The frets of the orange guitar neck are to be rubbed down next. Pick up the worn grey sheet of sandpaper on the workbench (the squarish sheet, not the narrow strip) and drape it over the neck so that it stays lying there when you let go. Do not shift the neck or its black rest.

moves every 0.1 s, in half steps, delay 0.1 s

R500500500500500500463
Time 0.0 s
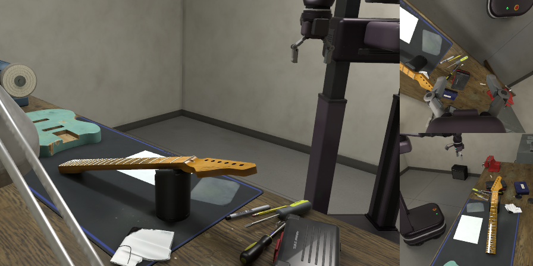C520 R567528473500600500600500505070e586480489

R486500500500492500500
R464500498500478500500
R435500495500462500500
R413500494500448500500
R401500493500440500500
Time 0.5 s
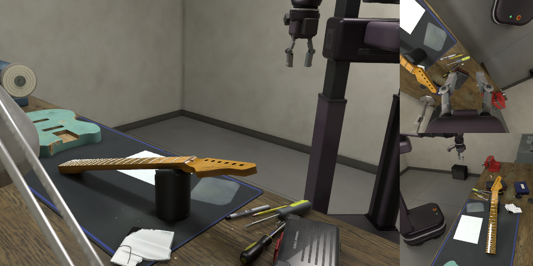C520 R557528472500600500597500525033e579480488

R397500493500438500500
R399500495500438500500
R401500495500438502500
R399500495500438502500
R399500493500438500500
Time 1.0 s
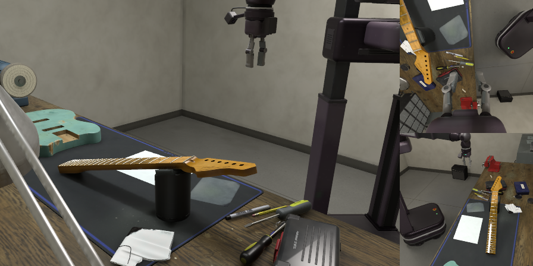C520 R530528470500600500567500574033e553480484

R409500494500446500500
R429500496500458500500
R457500497500472502500
hold
R498500500
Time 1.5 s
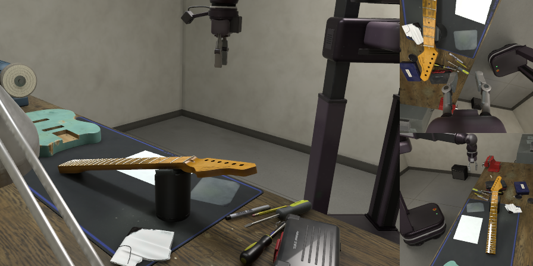C520 R511528468500600500534500594033e533480482

hold
hold
R500502500
R502508500
R502516500e500516500
R500524500e498524500
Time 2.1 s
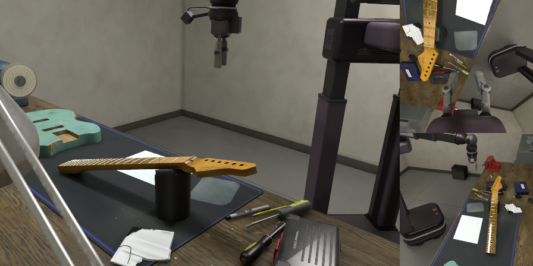C520 R512529468500600500535500594033e533480482

R500532500e498532500
R500538500e498538498
R500546498e498542498
R500552498e498544498
R500560500e498546500
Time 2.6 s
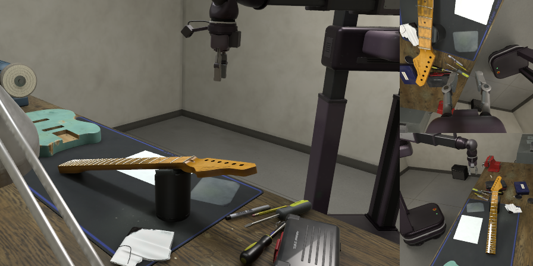C520 R512538468500600500535500594033e533489482

R500558500e498544500
R500556500e498544500
R500558500e498544500
R500556500e498544500
R500560500e498544500
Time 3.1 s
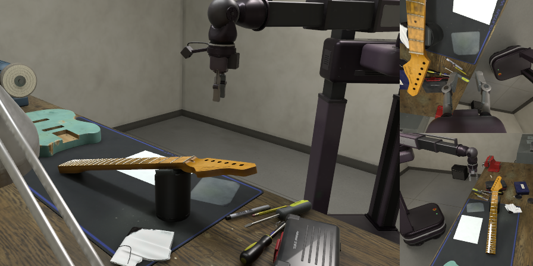C520 R512551468500600500535500594033e533502482

R500558500e498544500
R500560500e498544500
R500560500e498544500
R500560500e498544500
R500556500e498544500
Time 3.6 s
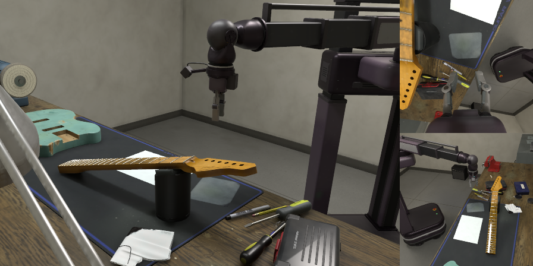C520 R511563468500600500535500594033e533514482

R500556500e498544498
R500556500e500544498
R500556498e498544498
R500556498e498544498
R500560500e500544500
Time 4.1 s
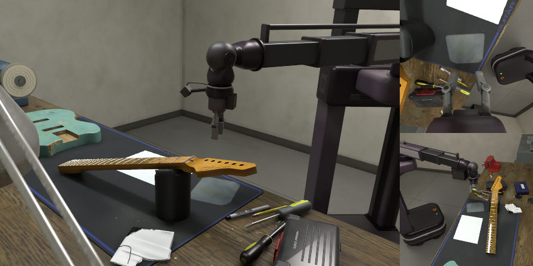C520 R511576468500600500535500594033e533527482

R500558500e500544500
R500556500e500544500
R500558500e500544500
R500558500e500544500
R500558500e500544500
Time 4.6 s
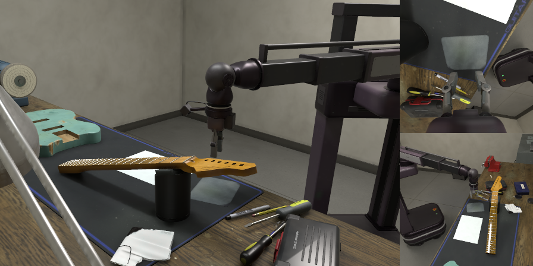C520 R511588468500600500535500594033e533539482

R500558500e500544500
R500556500e500544500
R500556500e500544500
R500554500e500544500
R500548500e500544500
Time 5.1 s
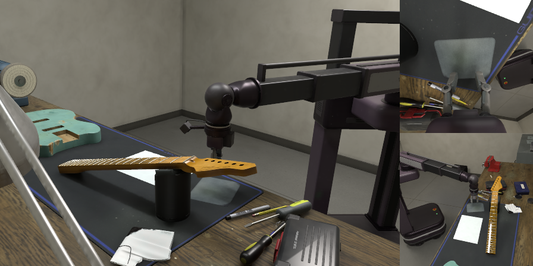C520 R511601468500600500535500594033e533552482

R500540500e500540500
R500528500e500528500
R500514500e500516500
R500506500e500506500
hold
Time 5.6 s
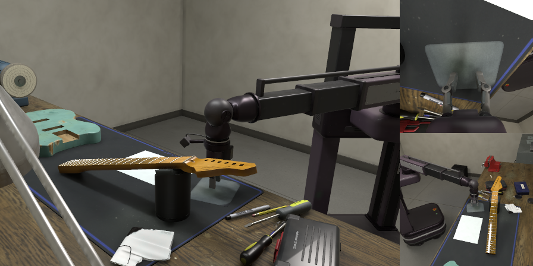C520 R511610468500600500535500594033e533561482

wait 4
R502502500
R502506500
R500508498
R500508498
R500508500
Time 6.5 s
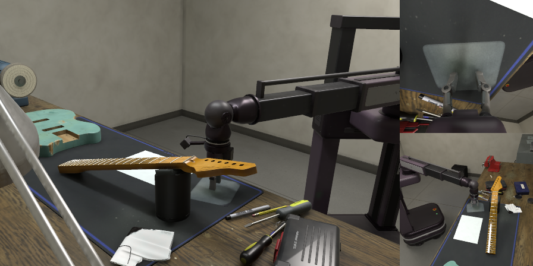C520 R512611468500600500535500594033e533562482

R500508500
R500508500
R500508500
R500510500
R500510500
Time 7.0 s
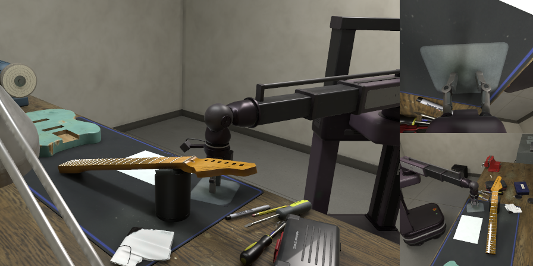C520 R512613468500600500535500594033e533564482

R500500500e500498500
hold
hold
hold
hold
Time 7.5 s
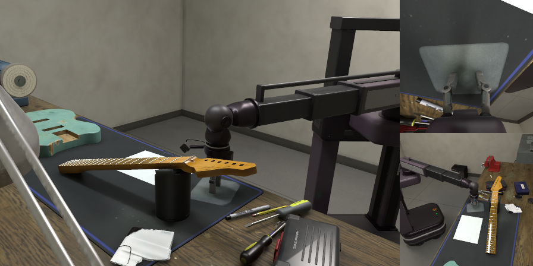C520 R512613468500600500535500594033e533565482

R500500500500500500490
hold
hold
R500502498500500500494
hold
